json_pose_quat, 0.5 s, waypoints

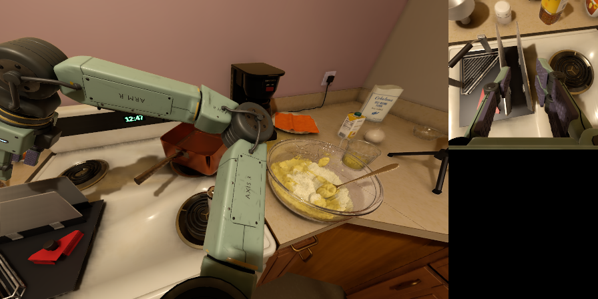R 596 331 1133, 14 67 -73, 99 -16 4, 36. Base. Camera 238 -25 1359, 75 -23 -62, -30 -95 0
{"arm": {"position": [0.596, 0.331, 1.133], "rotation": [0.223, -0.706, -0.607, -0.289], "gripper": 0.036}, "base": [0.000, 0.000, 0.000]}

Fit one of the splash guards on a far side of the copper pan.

{"arm": {"position": [0.612, 0.377, 1.110], "rotation": [0.183, -0.685, -0.681, -0.185], "gripper": 0.030}}
